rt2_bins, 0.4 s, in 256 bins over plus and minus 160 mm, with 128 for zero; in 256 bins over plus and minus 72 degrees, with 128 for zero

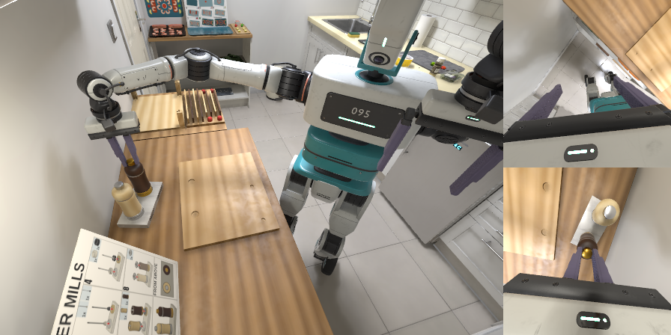R 464 -618 179, 0 0 -100, 71 -71 0, 25. L 345 141 382, 0 0 -100, 0 -100 0, 128. Base. Camera 790 -38 719, -64 -28 -71, -44 90 4

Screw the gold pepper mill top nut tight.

0 128 128 128 128 128 38 230 128 128 128 128 128 128 0 128 128 128
